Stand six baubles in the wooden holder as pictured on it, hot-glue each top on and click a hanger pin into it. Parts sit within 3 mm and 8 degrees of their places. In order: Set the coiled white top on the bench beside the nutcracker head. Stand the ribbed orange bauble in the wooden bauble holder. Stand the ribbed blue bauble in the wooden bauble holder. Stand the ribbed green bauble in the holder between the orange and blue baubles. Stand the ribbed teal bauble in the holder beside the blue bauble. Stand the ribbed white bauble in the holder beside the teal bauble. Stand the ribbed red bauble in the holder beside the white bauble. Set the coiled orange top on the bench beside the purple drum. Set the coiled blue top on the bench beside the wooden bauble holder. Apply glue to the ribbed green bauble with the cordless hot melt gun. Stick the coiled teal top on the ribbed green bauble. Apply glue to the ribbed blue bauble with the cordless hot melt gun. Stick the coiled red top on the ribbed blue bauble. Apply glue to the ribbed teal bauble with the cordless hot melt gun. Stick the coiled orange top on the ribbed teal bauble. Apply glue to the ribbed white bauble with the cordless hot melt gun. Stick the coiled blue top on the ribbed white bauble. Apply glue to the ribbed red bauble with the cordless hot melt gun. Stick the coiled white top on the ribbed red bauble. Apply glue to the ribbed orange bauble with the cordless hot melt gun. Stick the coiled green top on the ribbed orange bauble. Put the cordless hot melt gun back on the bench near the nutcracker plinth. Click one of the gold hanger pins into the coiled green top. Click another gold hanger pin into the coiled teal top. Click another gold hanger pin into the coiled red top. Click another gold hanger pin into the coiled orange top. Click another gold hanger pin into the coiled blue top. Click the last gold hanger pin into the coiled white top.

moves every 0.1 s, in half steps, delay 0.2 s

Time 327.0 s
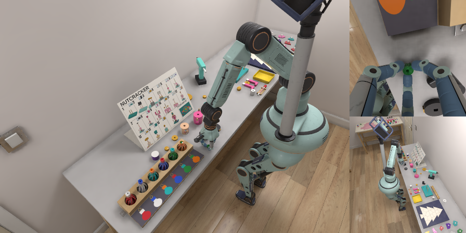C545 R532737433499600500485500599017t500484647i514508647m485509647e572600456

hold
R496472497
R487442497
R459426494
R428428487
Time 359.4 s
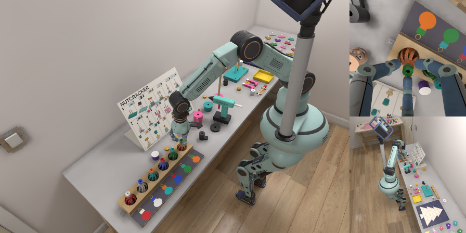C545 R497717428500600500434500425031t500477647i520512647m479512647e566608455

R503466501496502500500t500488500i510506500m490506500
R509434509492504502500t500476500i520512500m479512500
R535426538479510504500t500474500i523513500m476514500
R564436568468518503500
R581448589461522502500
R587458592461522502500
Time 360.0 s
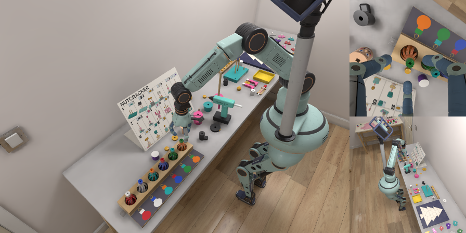C545 R498708429499600495432496427061t500460647i533519647m467519647e572599460

R591464595461522502500t500499500
R591466595461524502500
R590468593461522502500
R591468595461522502500
R591468595461522502500
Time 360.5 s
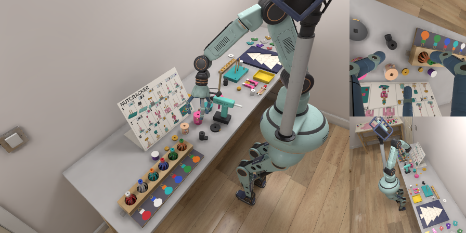C545 R523694455490590459419469451088t500448647i545526647m455526647e596581481

R591470595459522503500
R593480594461522502500
R590494593461522502500
R588520590461520502500
R581548584461520502500
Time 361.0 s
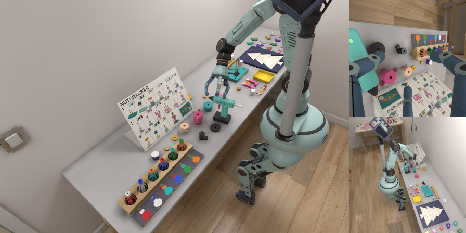C545 R547686480475569432413453484088t500448647i545526647m455526647e611577492

R557580559462520501500
R531598529467518501500
R513588509473514500500
R504562503482510500500
R502532499491504500500
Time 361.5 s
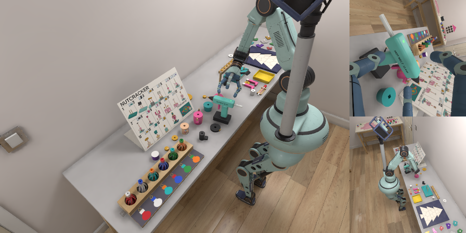C545 R564700498459542419415451518088t500448647i545526647m455526647e604592521

hold
hold
R500500500
R498500496
R491502482
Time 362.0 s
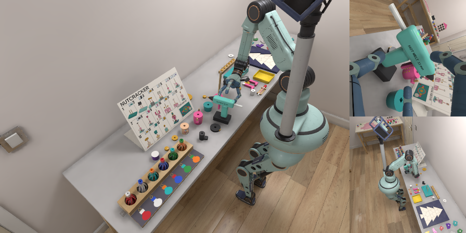C545 R564708498455534417416453526088t500448647i545526647m455526647e600602531

R483502466
R476500458
R476500456
R482500464
R487498475
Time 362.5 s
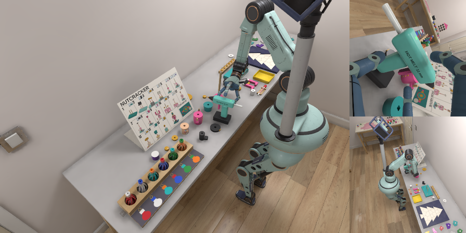C545 R562708493455534417416453526088t500448647i545526647m455526647e597601528

R494498488
R498500496
hold
hold
Rt500505500i496498500m505498500
hold
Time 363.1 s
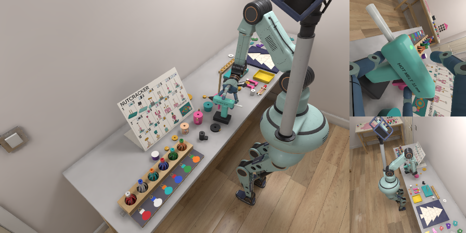C545 R558708486455534417416453526088t500448647i545526647m455526647e594601525

Rt500505500i496498500m504498500
Rt500505500i496498500m504497500
Rt500505500i496497500m504497500
Rt500505500i496497500m504497500
Rt500505500i496497500m504498500
Rt500505500i495498500m504498500
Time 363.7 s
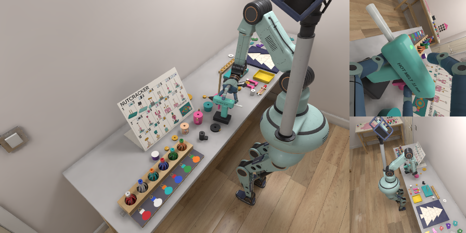C545 R558708486455534417416453526076t500455647i540523647m460523647e594601525

Rt500506500i495498500m504498500
Rt500501500i495498500m499500500
Ri499499500m499500500
Rt500505499i496497499m505497499
Rt500510498i492495498m510494498
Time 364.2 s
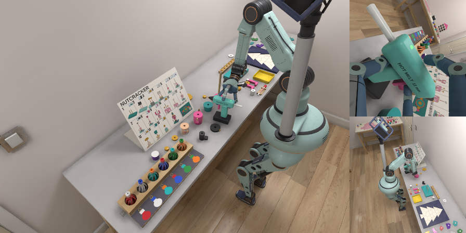C545 R558708486455534417416453526065t500460647i534520647m463521647e594601525

Rt500511497i490494497m511493497
Rm510494498
hold
Rt500508498i491493497
hold
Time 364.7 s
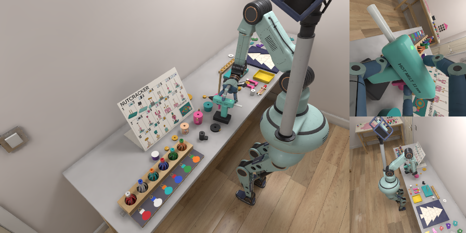C545 R558708486455534417416453526061t500462646i533520646m466520646e594601525

hold
R498470501t500507499i492494498m506496499
R497436504500504500500i493494498
R494408510500510500500i496496499
R489392517500516500500t500506499i498498500
R481386530498520501500
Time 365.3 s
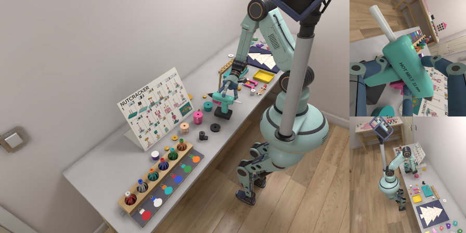C545 R557699487453535419416453528059t500462647i530517646m465519647e597595521

R475390544498522501500
R469402563498522501500
R464416579499522503500
R460438592499522503500
R458460602498522501500
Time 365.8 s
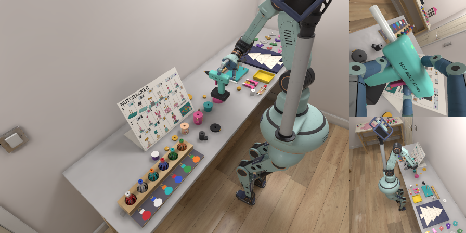C545 R552673497440535428422453542060t500462647i531517646m465519647e614578502

R458480611498522501500
R461494617499522503500
R469508615499522503500i498498499m506496498
R473520615500522500500
R482534615500524500500
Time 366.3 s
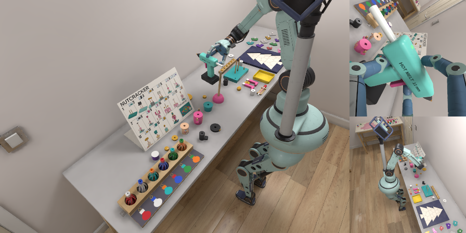C545 R539663528426533442434453558060t500462647i531517646m465520647e614581508

R487546612501524502500
R492556607501522502500
R495562604500522500500
R496572598500524500500
R499580595500524500500
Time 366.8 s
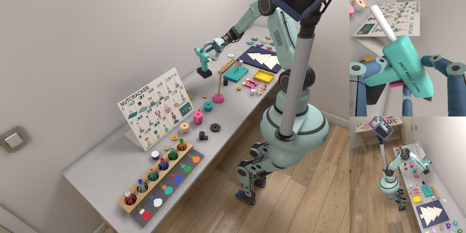C545 R534674559416533457446453570060t500462647i530517646m464519646e610592525

R502588584500524500500
R505594572500522500500
R505588558502520499500
R505580545502516499500
R503560523500510500500
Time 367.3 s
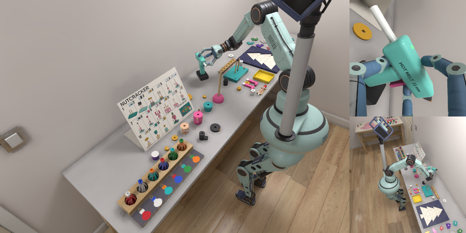C545 R534696582409532475461453580060t500462647i530517646m464519646e608609542

R503540505
R501520497
R501510497i498499500m505494499
hold
hold
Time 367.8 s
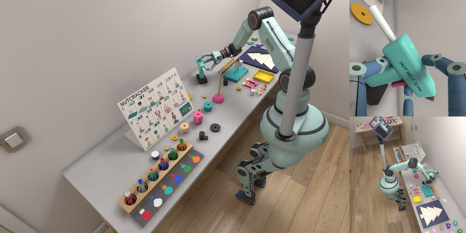C545 R535707587407532480467453582060t500463647i532517646m467521646e607619548

R505506502498500505500i496499500m503492499
R513508504497500511500
R516508505497500511500
R511506503498500510500
R505504502
hold
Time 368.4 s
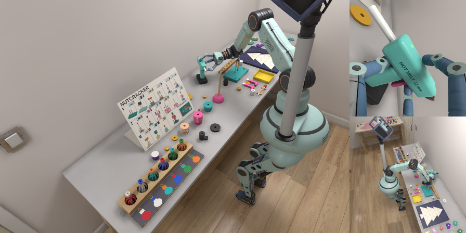C545 R537708587406526480469453582060t500462647i533517646m467520646e609622550

Ri495500499
hold
R500504500t500504499i496500499m502495499
R500502500t500501500i499500500m501498500
R500500500t500499500i501500500m499500500
Rt500497500i503501500m497501500
R502502499t500495500i505502500m496501500
R503500501t500486499i512508500m487505500
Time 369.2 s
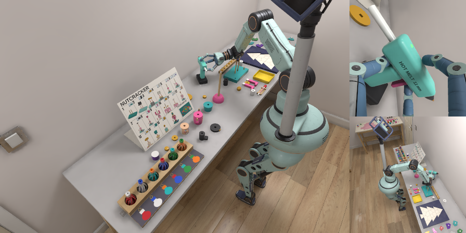C545 R538708588405523480471452583062t500461647i533518646m466522646e609623551

R503500501m486506500
Rt500492500m492504500
Rm499500500
Rt500501500m502499500
Rt500501500
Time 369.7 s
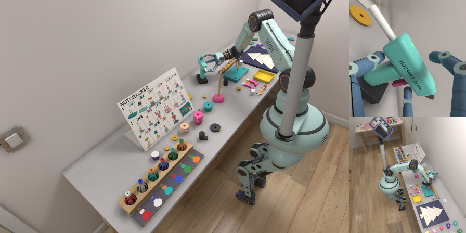C545 R538708588405523480471452583090t500447646i544525647m452527646e609623551

R504500500
R527504504
R550506510
R558504513
R553502511
R532500506
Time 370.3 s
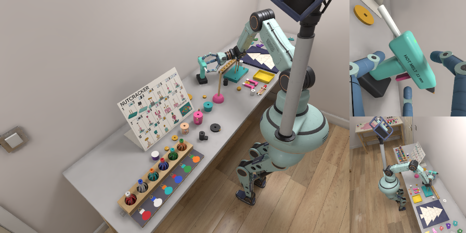C545 R544709589405523480471452583089t500448647i545526646m454527646e612623552

hold
hold
hold
hold
Rt500496501i504503501m497502501
Rt500486502i512507502m488507502
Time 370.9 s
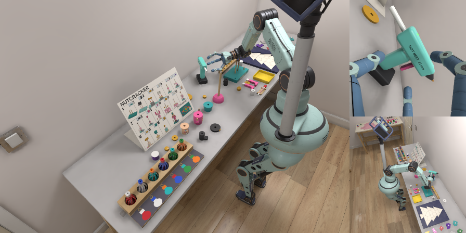C545 R551709591405523480471452583089t500448647i545526646m454527646e616623554

Rt500476501i519511501m481511501
Rt500478499i520512499m479512499
Rt500485498i515509498
hold
Rt500496499
hold
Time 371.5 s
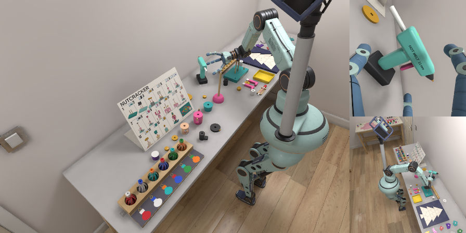C545 R551709591405523480471452583141t500421647i568539647m431540647e616623554

Rt500499500
R504500503500498500500t500506501i495497500m505497500
R514502513505492493500t500513500i489494500m510494500
R525504528513486486500t500512500i490494500m510494500
R530506532517484485500t500509499i490494499m509495499
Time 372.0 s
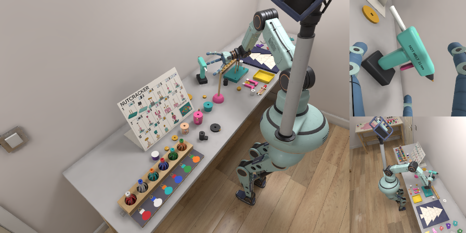C545 R551709591405523479470452582142t500419647i570540647m431540647e617623554

R530506532519484484500t500506500i490494500m509495500
R530506532519484484500t500505500i490494500m510495500
R530504532516482483500t500506500i489494500m510494500
R529504530516482483500t500507500i490494500m510494500
R529504530519484484500t500508500i490494500m510494500
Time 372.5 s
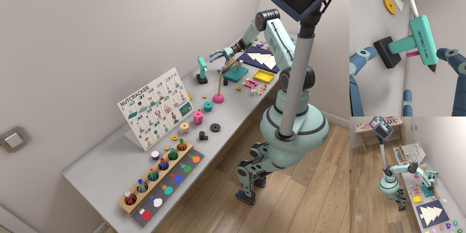C545 R559711599413539471452446569110t500435647i553531647m446531647e620625555

R529506530519484484500t500508500i490494497m510494499
R529506530516484483500t500508500i490494494m510494495
R529506530516484483500t500509500i490494490m510494491
R530504532517484485500t500509500i489494489m511493487
R527504531517484485500t500511495i490494492m510494490
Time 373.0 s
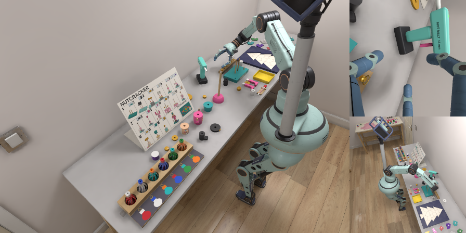C545 R567713607425557465434445551078t500446647i537521644m462522645e621628557

R529506530518484482500t500512491i490495496m510495495
R529506530518482482500t500512488i492495498m509495498
R529506530517482485500t500513490i495497499m505497499
R529506530517484485500i496498500m505497500
R529506530519484484500t500507498
